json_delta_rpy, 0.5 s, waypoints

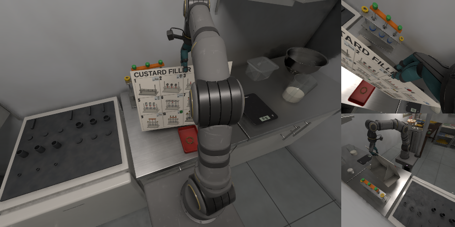R 475 -93 335, -40 10 -91, 88 -24 -41, 0, tips 13 34 104, 21 43 106, 6 44 104. Base. Head -19 52. Camera 11 133 690, 59 -21 -78, -33 -94 0

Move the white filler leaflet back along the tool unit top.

{"arm": {"position": {"x": 46.3, "y": 32.7, "z": -0.1}, "rotation": {"roll": 0.2, "pitch": 0.0, "yaw": 14.2}, "thumb": {"thumb_x": 6.3, "thumb_y": 36.3, "thumb_z": -23.1}, "index": {"index_x": -7.3, "index_y": -20.2, "index_z": -10.7}, "middle": {"middle_x": -2.3, "middle_y": -15.2, "middle_z": -9.2}}, "base": {"forward": 0.0, "left": -0.2, "turn_left": 0.0}}
